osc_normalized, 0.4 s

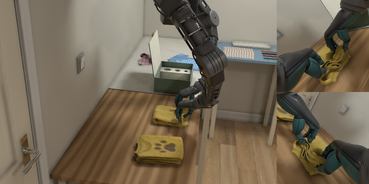R -60 -37 41, 19 7 -98, 92 33 20, 21, tips 15 29 124, 21 66 125, 4 65 125, -13 64 121. L -65 69 42, 18 -9 -98, -89 40 -20, 0, tips 20 -47 121, 21 -61 127, 4 -56 124, -12 -52 122. Base. Camera -72 1683 965, 14 -89 -44, -99 -16 2

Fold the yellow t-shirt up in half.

[0.000, 0.000, 0.000, 0.000, 0.000, 0.000, 0.79, 0.005, 0.063, -0.014, 0.000, -0.018, -0.008, 0.000, -0.010, -0.007, 0.000, -0.023, 0.001, 0.000, 0.000, 0.000, 0.000, 0.000, 0.000, 1.00, 0.000, 0.000, 0.000, 0.000, 0.000, 0.000, 0.000, 0.000, 0.000, 0.000, 0.000, 0.000, 0.000, 0.000, 0.000]
